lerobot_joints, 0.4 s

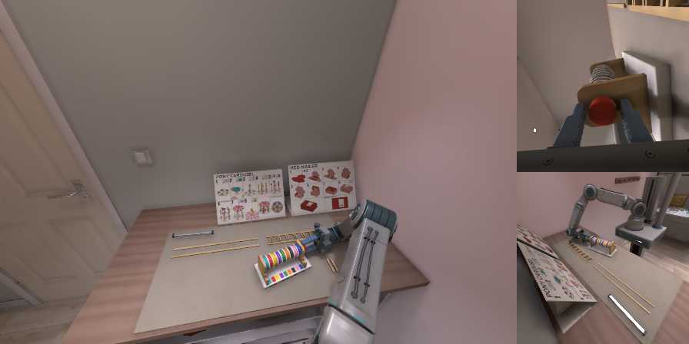R joints 47 68 12 83 36 109 123, 454 -148 83, -22 98 0, -11 -3 -99, 42. Torso joints 542. Base. Camera 13 134 739, 85 -16 -50, -18 -98 0
{"j1.pos": 47.2, "j2.pos": 67.7, "j3.pos": 11.7, "j4.pos": 82.7, "j5.pos": 36.1, "j6.pos": 108.6, "j7.pos": 122.8, "grip.pos": 38, "t1.pos": 542.3, "forward.pos": 0.0, "left.pos": 0.0, "turn_left.pos": 0.0}

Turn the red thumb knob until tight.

{"j1.pos": 51.8, "j2.pos": 68.8, "j3.pos": 18.7, "j4.pos": 82.8, "j5.pos": 32.3, "j6.pos": 105.8, "j7.pos": 99.4, "grip.pos": 38, "t1.pos": 542.3, "forward.pos": 0.0, "left.pos": 0.0, "turn_left.pos": 0.0}
